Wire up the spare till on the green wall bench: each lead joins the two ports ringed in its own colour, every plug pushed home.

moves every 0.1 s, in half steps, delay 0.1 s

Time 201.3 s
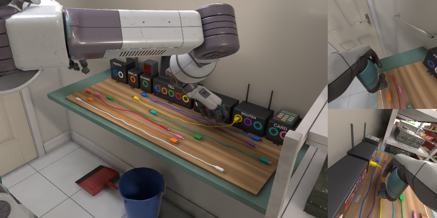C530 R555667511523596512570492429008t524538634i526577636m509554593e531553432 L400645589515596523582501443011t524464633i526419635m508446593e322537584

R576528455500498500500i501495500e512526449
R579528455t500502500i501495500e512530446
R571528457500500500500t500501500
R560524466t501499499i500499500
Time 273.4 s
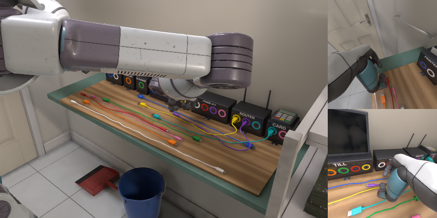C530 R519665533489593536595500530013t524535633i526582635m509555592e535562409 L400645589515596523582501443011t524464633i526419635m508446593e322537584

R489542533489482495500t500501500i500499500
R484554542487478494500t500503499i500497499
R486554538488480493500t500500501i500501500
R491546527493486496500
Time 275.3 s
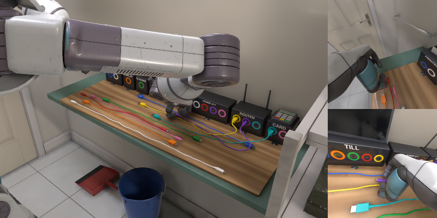C530 R514679541488596525589500545001t524541629i528569631m509555589e532567423 L399645588515596524582501443011t524464633i526419635m508446593e322537584

Rt501503501i500498501m500500502
Rt503513497i502490496m500500499
Rt504522492i504480489m500500496
Rt504523491i504482490m500500496
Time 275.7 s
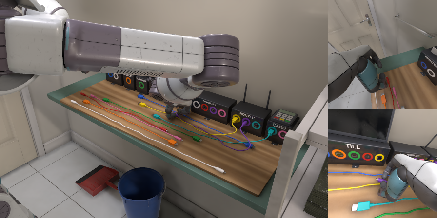C530 R515679541487596525589500546000t524541630i528568632m509555590e532567423 L400644588516596524582501443011t524464633i526419635m508446593e322537584

Rt504524490i504481489m500500496
Ri504481488m500500496
Rt504525489i505480487m500500496
Rt504526488m500500496
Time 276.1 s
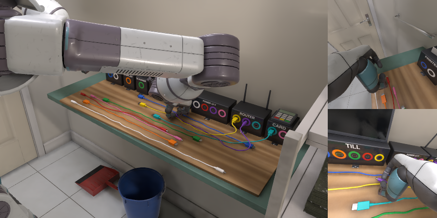C530 R515678541488596525589500546000t524541631i528567634m509555585e532567422 L399644588516596524582501443011t524464633i526419635m508446593e322537584

Ri505479486m500500496
R507510504
R505496503499504497500t504525489i504481487m500501497
R503478499499508497500e503484502
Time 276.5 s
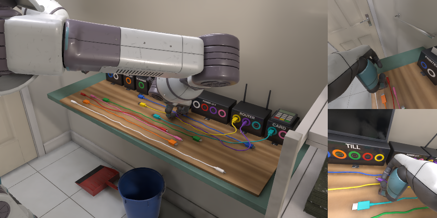C530 R514678541488596525589500545000t523542631i528566635m509555580e532567423 L399644588516596524582501443011t524464633i526419635m508446593e322537584

R499460497500518500500t504524489
R493444493500530500500
R491438488498536499500
R494442482497538498500t504522488
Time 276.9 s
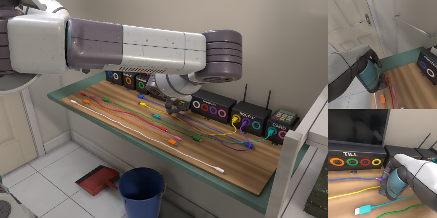C530 R514670540492596527595499531000t523544633i528567636m509556579e532563423 L400644589515596524582501443011t524464633i526419635m508446593e322537584

R504450474497538498500
R515462467497538501500
R525476459497538501500e504490493
R531490453497538501500e502496492
